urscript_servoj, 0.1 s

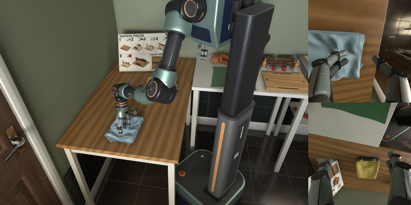R joints -17 23 130 27 -99 -124, 350 -267 1032, 17 11 -98, -77 64 -6, 126, tips 0 -75 146, 12 74 147, -12 74 146. L joints -21 35 92 24 -78 -51, 266 472 856, -12 18 -98, -56 80 22, 58, tips 0 39 146, 12 -36 147, -12 -36 146. Torso joints 919. Base. Camera -578 935 1740, 62 -51 -60, -66 -75 -5
servoj([-0.2968, 0.4007, 2.2751, 0.4671, -1.7320, -2.1662]) # right
rq_move(0) # right
set_thumb([0.000, -0.075, 0.146]) # right
set_index([0.012, 0.074, 0.147]) # right
set_middle([-0.012, 0.074, 0.146]) # right
servoj([-0.3649, 0.6027, 1.6101, 0.4141, -1.3690, -0.8930]) # left
rq_move(138) # left
set_thumb([0.000, 0.039, 0.146]) # left
set_index([0.012, -0.036, 0.147]) # left
set_middle([-0.012, -0.036, 0.146]) # left
set_torso([0.919])
set_base([0.000, 0.000, 0.0000])

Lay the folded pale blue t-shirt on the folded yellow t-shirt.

servoj([-0.3488, 0.5888, 1.6294, 0.4265, -1.3770, -0.8928]) # left
rq_move(154) # left
set_thumb([0.000, 0.034, 0.146]) # left
set_index([0.012, -0.032, 0.147]) # left
set_middle([-0.012, -0.032, 0.146]) # left
set_base([0.000, 0.000, -0.0004])
